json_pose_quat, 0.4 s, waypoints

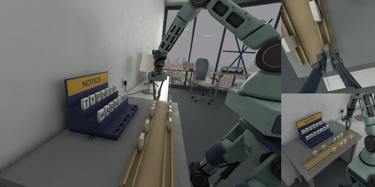R 442 -302 50, -1 0 -100, 100 -2 -1, 11. Base. Camera 392 544 312, 18 -94 -28, -98 -21 6
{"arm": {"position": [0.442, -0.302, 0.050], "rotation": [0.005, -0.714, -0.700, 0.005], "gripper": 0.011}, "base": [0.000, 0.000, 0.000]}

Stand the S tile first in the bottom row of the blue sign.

{"arm": {"position": [0.447, -0.280, 0.100], "rotation": [0.005, -0.715, -0.699, 0.002], "gripper": 0.001}}
